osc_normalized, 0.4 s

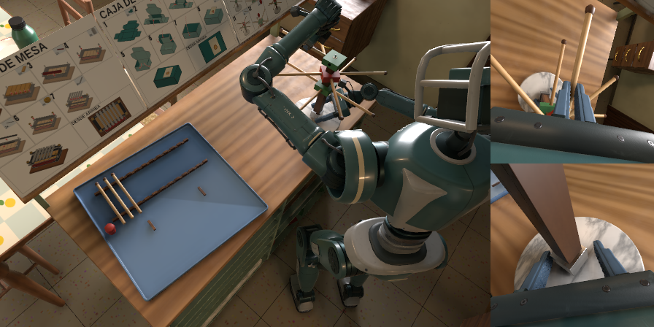R 497 119 860, 3 85 -52, 100 -4 0, 67. L 569 190 1132, 42 0 -91, 65 -70 30, 9. Base. Camera -382 544 1916, 53 -10 -84, -11 -99 4

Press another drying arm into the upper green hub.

[0.000, 0.000, 0.000, 0.000, 0.000, 0.000, -0.21, -0.030, -0.024, -0.001, 0.000, 0.000, 0.000, 1.00, 0.000, 0.000, 0.000]
